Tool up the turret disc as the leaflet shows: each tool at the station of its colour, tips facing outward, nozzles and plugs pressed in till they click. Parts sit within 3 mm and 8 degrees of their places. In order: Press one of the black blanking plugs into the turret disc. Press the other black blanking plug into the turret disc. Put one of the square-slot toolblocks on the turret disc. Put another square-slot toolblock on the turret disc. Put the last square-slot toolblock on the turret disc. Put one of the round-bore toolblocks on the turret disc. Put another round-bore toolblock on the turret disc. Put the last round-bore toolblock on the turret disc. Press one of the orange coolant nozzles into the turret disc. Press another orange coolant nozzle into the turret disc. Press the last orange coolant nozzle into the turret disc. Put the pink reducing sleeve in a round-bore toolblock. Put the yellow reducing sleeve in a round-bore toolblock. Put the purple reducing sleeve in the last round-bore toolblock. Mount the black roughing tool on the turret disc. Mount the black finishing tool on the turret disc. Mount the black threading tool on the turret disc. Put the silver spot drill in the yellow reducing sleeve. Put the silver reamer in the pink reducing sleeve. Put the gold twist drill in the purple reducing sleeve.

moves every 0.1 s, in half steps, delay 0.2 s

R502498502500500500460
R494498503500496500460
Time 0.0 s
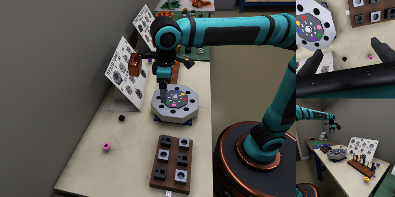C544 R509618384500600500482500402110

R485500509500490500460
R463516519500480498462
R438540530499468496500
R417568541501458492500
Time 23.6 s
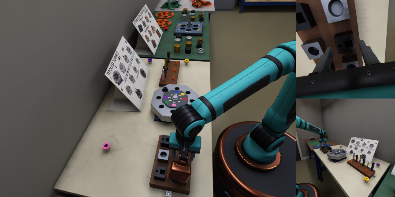C544 R523672343500600501598500478058

R503530503
R502518502498500500474
hold
hold
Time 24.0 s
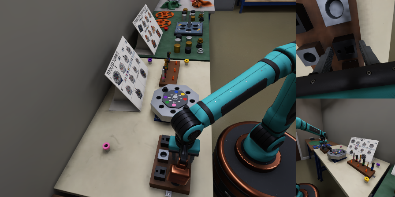C544 R523679343500600501598500478057

hold
R502498502
R502484502
R502464502
R503436503
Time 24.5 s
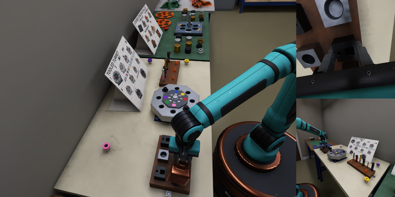C544 R523679343500600500598500478044

R504412509
R512396534
R521394565
R530408600
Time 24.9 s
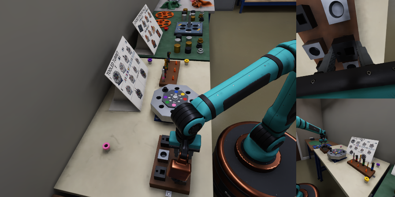C544 R523669344500600499598500478044

R537424621
R540444636
R542458642
R543468646
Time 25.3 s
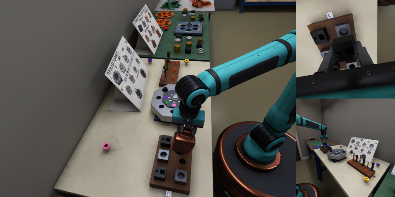C544 R528654361500600499598500478044

R543476646
R545484648
R545492648
R545500646
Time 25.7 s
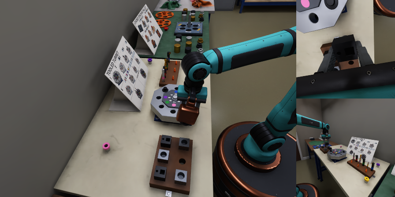C544 R536649390500600499598500479044

R541508640
R537522621
R530532596
R519534559
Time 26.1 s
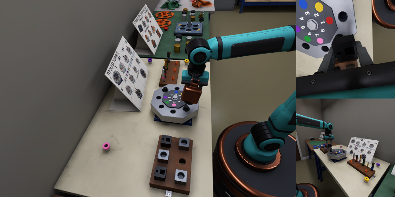C544 R543650412500600499598500478044

R508530529
R504518507
hold
R502498500
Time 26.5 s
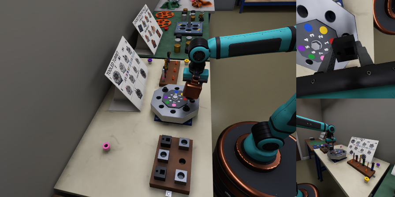C544 R546656422500600500598500478044

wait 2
R502498500
R502502500
R502506498
R502506498
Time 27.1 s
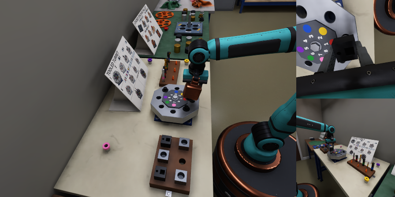C544 R546657422500600500598500478044

R502508500
R502508500
R502508500
R502510500
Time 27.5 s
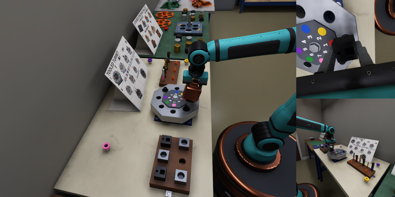C544 R546659421500600500598500478044

R502510500
R502508500
R502506500
R502506500
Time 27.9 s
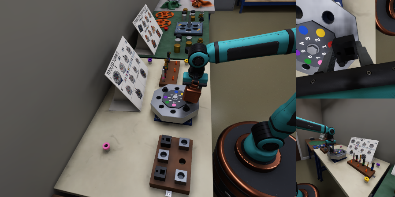C544 R546662421500600500598500478044

R502508500
R502510500
R502510500
R502508500
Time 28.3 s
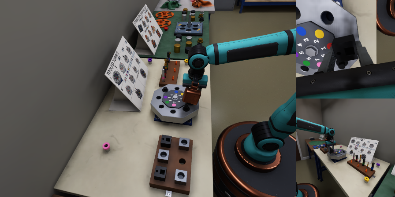C544 R546664421500600500598500478044

R502506500
R502506502
R502506502
hold
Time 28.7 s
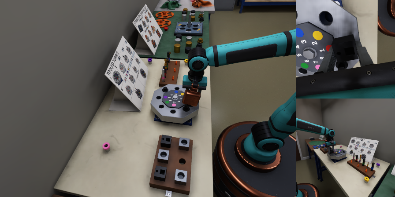C544 R546666421500600500598500478044

hold
hold
R502498500502500500514
R502498500502500500511
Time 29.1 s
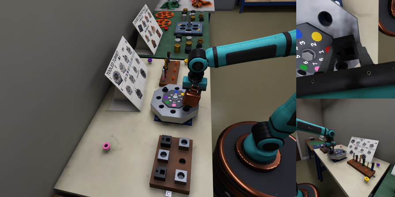C544 R546668421500600500598500478044

hold
R500500500
R500496500
R502482500
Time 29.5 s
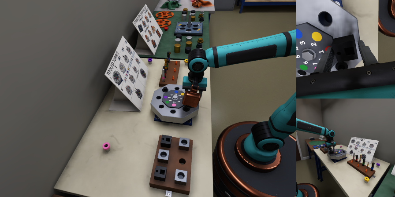C544 R546668422500600500598500478055

R502466498
R497454488
R488452474500500500503
R470460439
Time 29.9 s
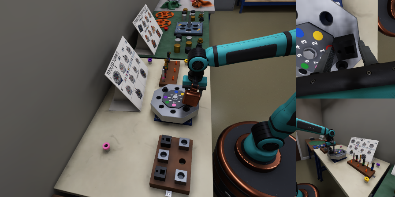C544 R546665421500600501598500478055

R455470406
R441482380
R436492369
R433498363
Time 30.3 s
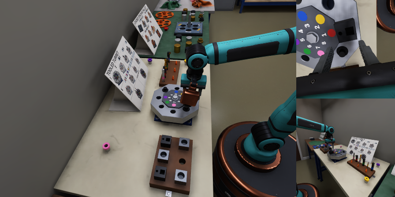C544 R541658413500600501598500478058

R435504363
R435508363
R435512363
R433514363
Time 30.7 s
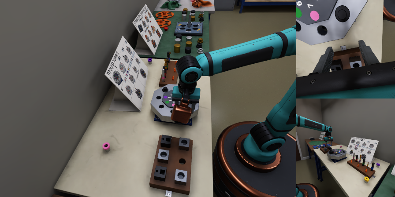C544 R529657389501600501598500478058

R433516363
R433518363
R434522365
R434524367
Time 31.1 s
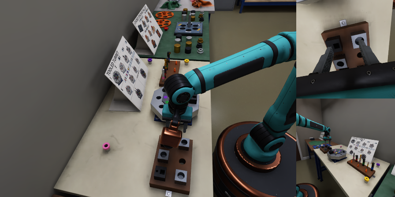C544 R517660365501600501598500478058

R437528372
R445530389
R456532413
R473530444
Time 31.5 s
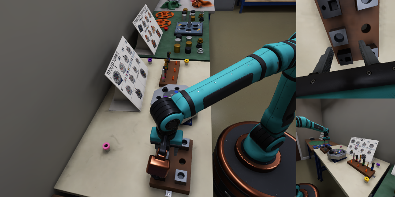C544 R506664341501600501598500478058

R488528472
hold
R500506500
R500500502
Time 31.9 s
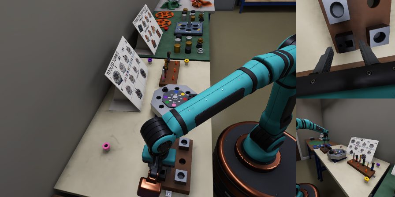C544 R500670329501600501598500478058

hold
hold
R503510503
R505522503
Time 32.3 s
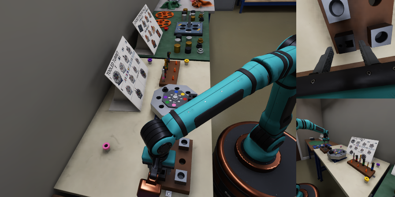C544 R499671329500600501598500478058

R505534503
R502536502
R502530502
R502518502498500502474
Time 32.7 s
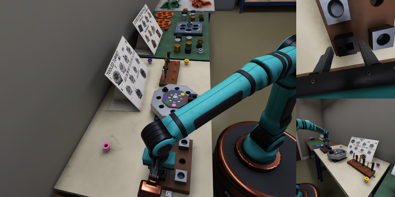C544 R500675329500600501598500478058

R502506502
hold
R502498502500500500500
R502494502
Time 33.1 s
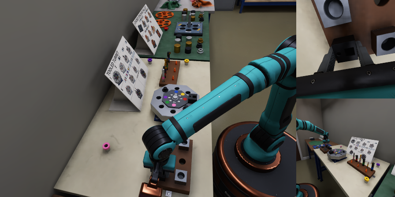C544 R500679329500600500598500478044

R502480502
R502460502
R503432503500502500500
R502412510500506500500
R504400534500526500500
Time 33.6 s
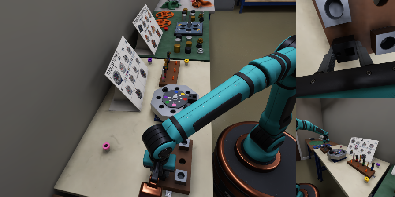C544 R500677329500600500598500478044

R505400565500550500500
R509410599500576500500
R509426622501594502500
R509444635501606502500
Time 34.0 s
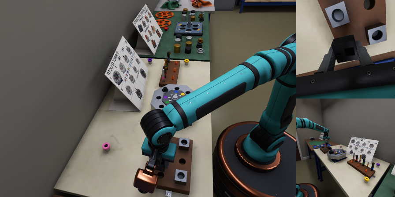C544 R500660336500600500592500460044

R512456638501610502500
R510468638500610500500
R511474640500610500500
R510482641502610501500
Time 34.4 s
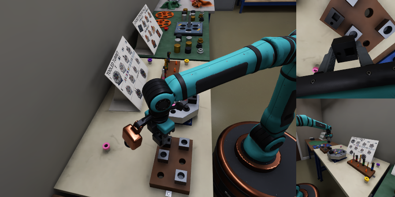C544 R501652356500600500556500417044

R510486639502608501500
R512492640502608500500
R511496638502608500500
R510504633502604500500
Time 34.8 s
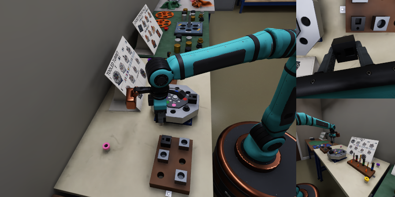C544 R503649381500600499492499400044

R510512622502596499500
R508522602502580499500
R506528577503560500500
R504532547501536501500
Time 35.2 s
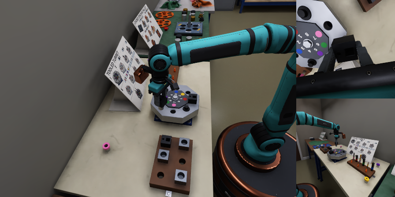C544 R504650404500600499434499425044

R503528522502518501500
R503518507500506500500
hold
hold
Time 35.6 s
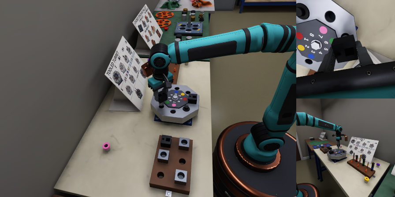C544 R505656414499600500416500446044

hold
hold
R500498500
R501502498
R501506498
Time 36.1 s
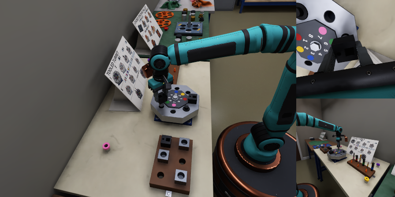C544 R505657414500600500415500447044

R503508499
R502508501
R502508501
R502508501
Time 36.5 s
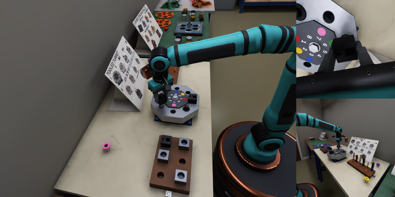C544 R505659414500600500415500447044

R503508499
R502510501
R503508499
R503508499
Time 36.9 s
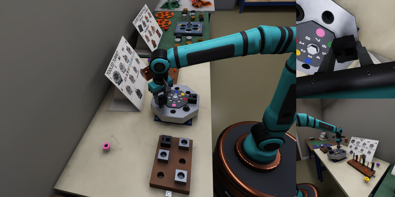C544 R505661414500600500415500447044

R503508499
R502508501
R500508500
R500508500
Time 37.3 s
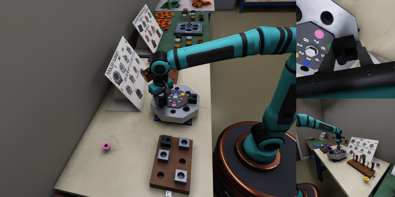C544 R505664414500600500415500447044

R502508501
R502508501
R502508501
R503506499
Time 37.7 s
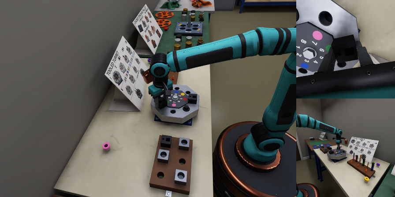C544 R505666414500600500415500447044

hold
hold
hold
R500498500500500500514
R500498500500500500511
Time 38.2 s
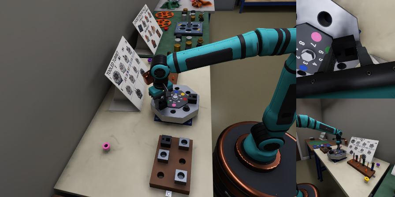C544 R505668414500600500415500447044

hold
hold
R503488499
R503472499500500500507
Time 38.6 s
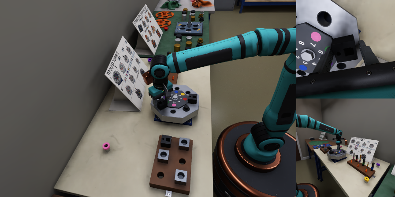C544 R505668414500600500416500447058

R503456495500498500500
R503450483500492500500
R505456456500478500503
R507468416500462500500
